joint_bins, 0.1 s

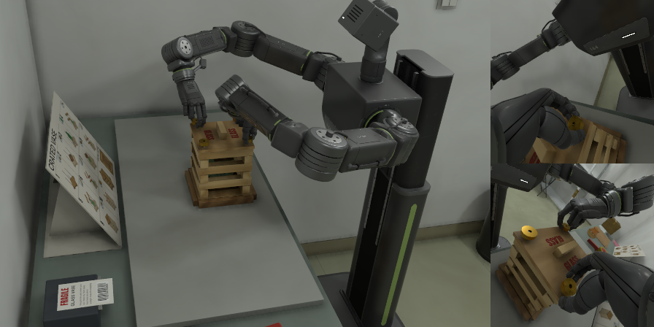R joints 107 36 -98 78 136 -79 -65, 526 -103 1057, -1 0 -100, -26 97 0, 32, tips 12 17 105, 20 61 106, 5 62 105, -8 34 56, -18 33 50. L joints 105 33 -91 101 136 -74 -60, 402 20 1057, -1 -2 -100, 57 82 -2, 20, tips 14 -22 104, 20 -54 106, 6 -55 105, -8 -36 47, -19 -35 43. Torso joints 668. Base. Camera 770 1274 1788, -24 -82 -53, -97 25 5

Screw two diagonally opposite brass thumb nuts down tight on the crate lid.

128 128 128 128 128 128 128 93 128 130 128 128 125 128 128 127 128 128 128 128 128 128 128 128 128 128 128 128 128 128 15 128 130 128 128 127 128 128 127 128 128 128 128 128 128 128 128 128 128 128
